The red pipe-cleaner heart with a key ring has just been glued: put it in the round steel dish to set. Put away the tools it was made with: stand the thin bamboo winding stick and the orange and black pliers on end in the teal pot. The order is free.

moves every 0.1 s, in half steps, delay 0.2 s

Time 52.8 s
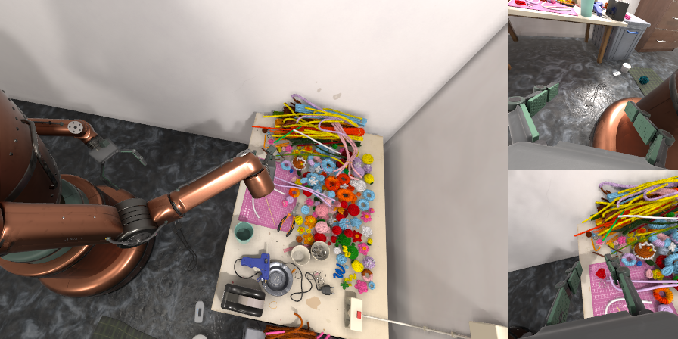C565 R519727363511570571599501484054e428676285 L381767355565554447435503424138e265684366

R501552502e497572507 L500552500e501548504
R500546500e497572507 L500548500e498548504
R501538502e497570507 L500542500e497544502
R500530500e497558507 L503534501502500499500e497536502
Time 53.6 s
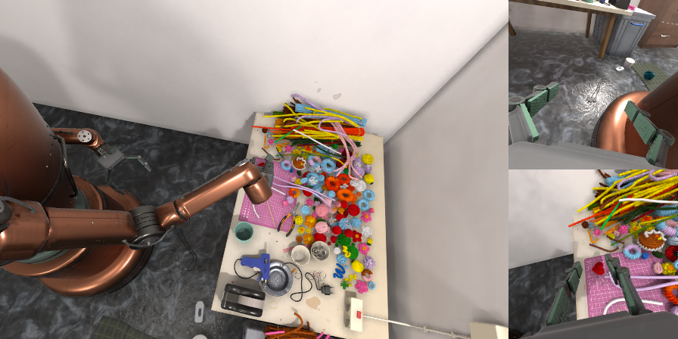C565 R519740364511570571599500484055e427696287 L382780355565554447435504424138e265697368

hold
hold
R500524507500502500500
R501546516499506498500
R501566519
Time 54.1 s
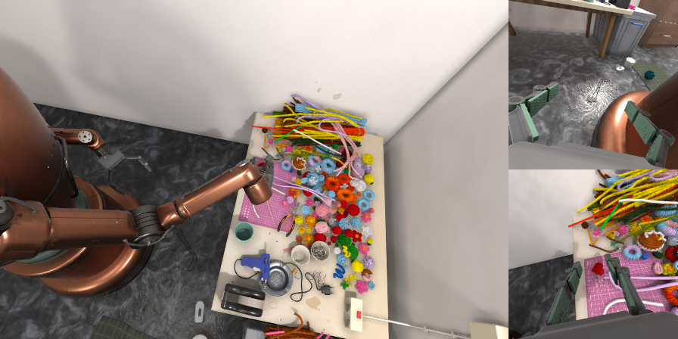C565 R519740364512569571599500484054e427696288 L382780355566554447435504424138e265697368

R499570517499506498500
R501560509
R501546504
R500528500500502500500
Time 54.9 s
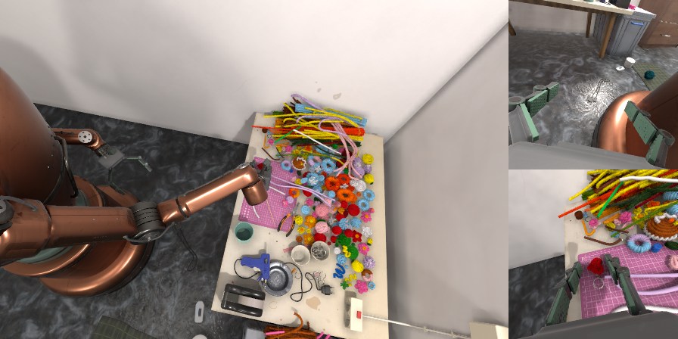C565 R519754367514569571598500480054e426696290 L382780355566554447435504424138e265697368

hold
hold
hold
hold
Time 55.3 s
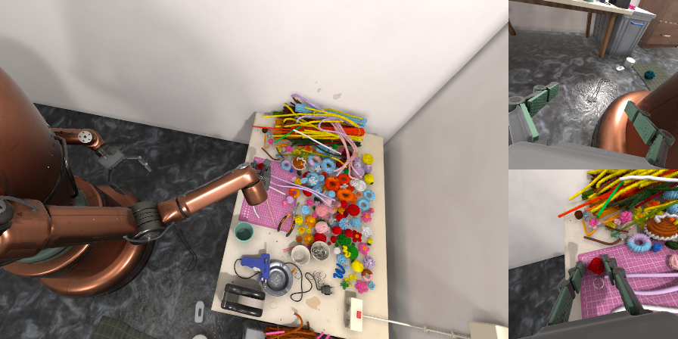C565 R519754367514569571598500480036e426696290 L382780355566554447435504424138e265697368

hold
hold
hold
hold
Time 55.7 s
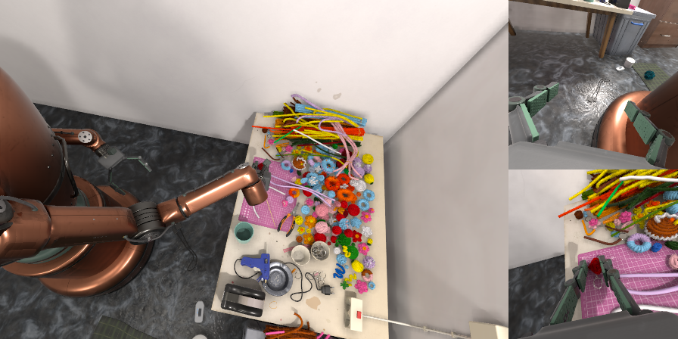C565 R519754367514569571598500480027e426696290 L382780355566554447435504424138e265697368

R500482500
R501462497500500500492
R502432489498502501500
R506416472498506501500
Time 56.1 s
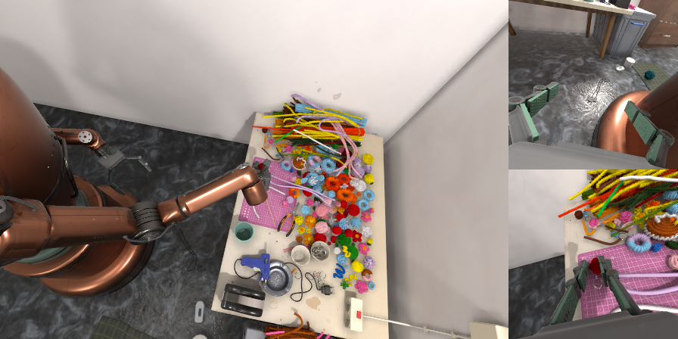C565 R519753367514569571598500480026e426696290 L382780355566554447435504424138e265697368

R512420439497512502500
R519436406496518505500
R525458380494524506500
R528470369493526507504
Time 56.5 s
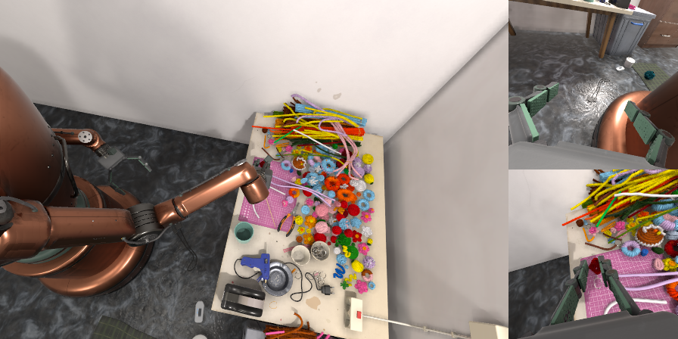C565 R520741361517570569597500476025e424698287 L382780355566554447435504424138e265697368

R529478363493528507500
R529480363493528507500e495510446
R528482361493528507500
R528482361492530506500
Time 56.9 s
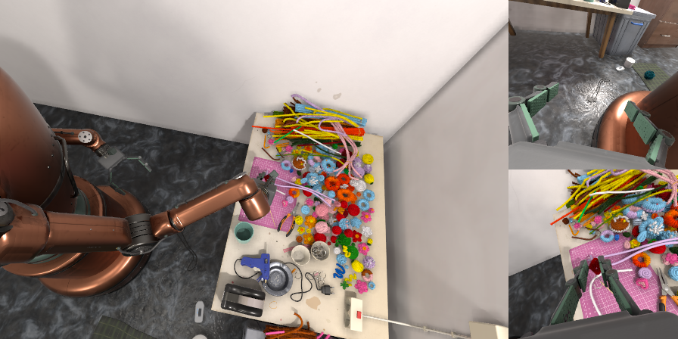C565 R525736340524574563592502462025e422700279 L382780355566554447435504424138e265697368

R526484362492530506500
R526484362490532507500
R526486362491532508500
R526486362491534508500
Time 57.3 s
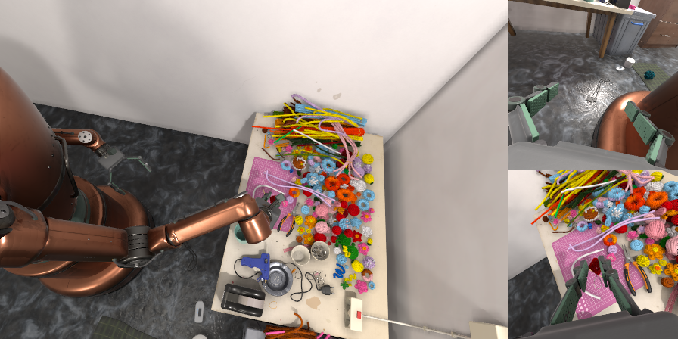C565 R529733317532577555584503447025e422701271 L382780355566554447435504424138e265697368

R525488361491534508500
R523490362490536507500e508494458
R522490360488540508500e509494460
R522492360487542509500e511492462
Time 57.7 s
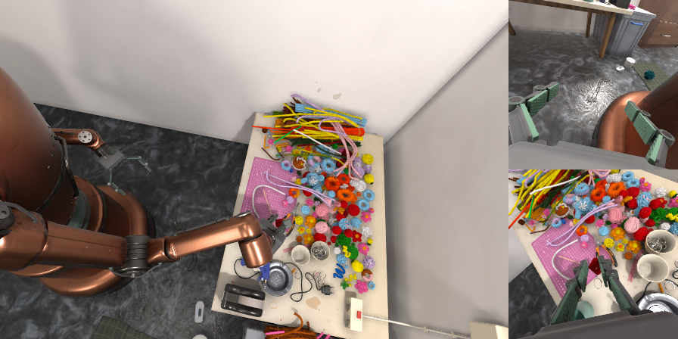C565 R533731295538581545573504431025e423700265 L382780355566554447435504424138e265697368

R519496360487544509500e514492474
R519504362487542509500e519490499
R516520379488538508500e519492518
R514534402490532507500e518494534
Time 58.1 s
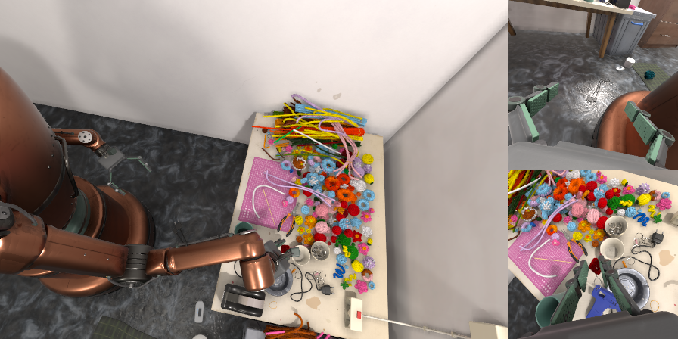C565 R537730272542585530555502416025e425699260 L382780355566554447435504424138e265697368

R508544437493522504500e510498529
R504544466
R501532490
hold
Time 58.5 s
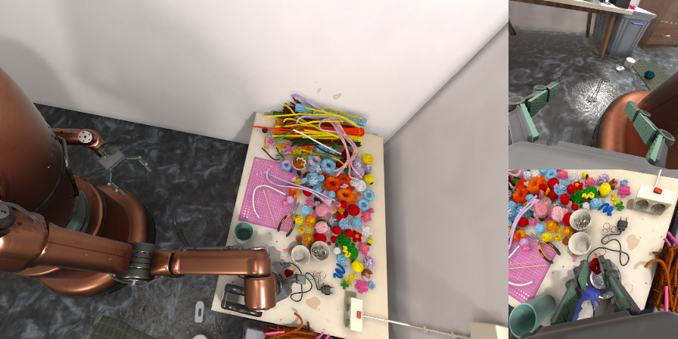C565 R539735256543588519540501408025e427698264 L382780355566554447435504424138e265697368

hold
hold
hold
hold
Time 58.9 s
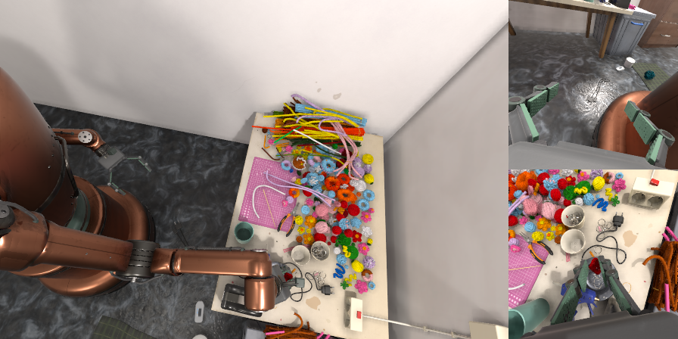C565 R539738255544588518539500408025e427699265 L382780355566554447435504424138e265697368

hold
R493520500
R486542500
R478562500
R478564500
R480556499
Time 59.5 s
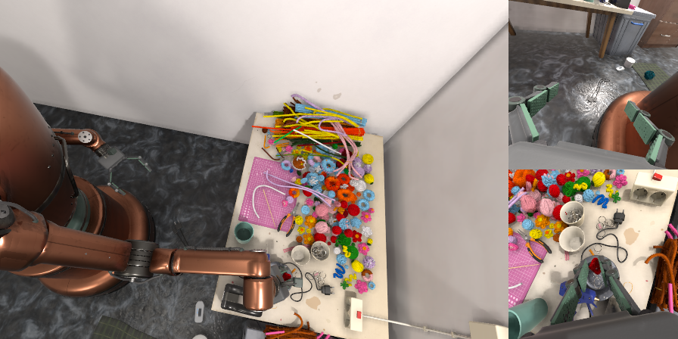C565 R538743255543588518539500408025e424700265 L382780355565554447435504424138e265697368

R484544498
R490526499
hold
hold
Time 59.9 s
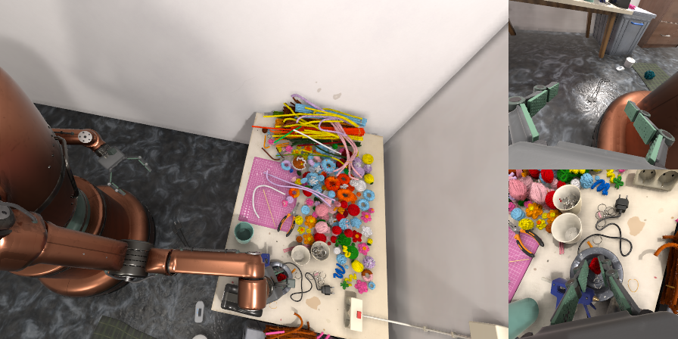C565 R535751255544588518539500408025e421701266 L382780355566554447435504424138e265697368

R500500500
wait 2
R500500500500500500515
R500500500500500500509
hold
